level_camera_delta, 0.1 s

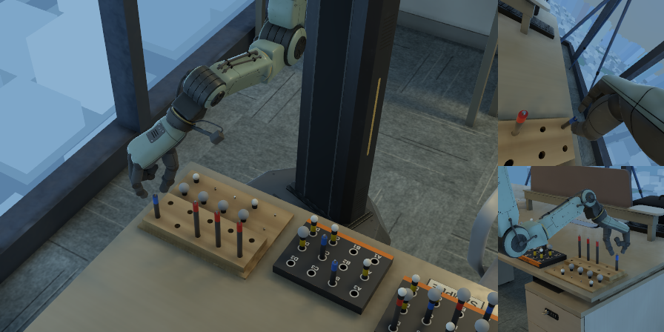R -206 1090 1091, -6 100 -3, -90 -7 -42, 13, tips 19 33 149, 20 79 150, 8 52 89, -13 49 79. Camera 1204, 0 68 73, 100 0 0

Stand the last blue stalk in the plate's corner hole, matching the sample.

R500511500500500500495t500505500i500497501m500500501r500499499
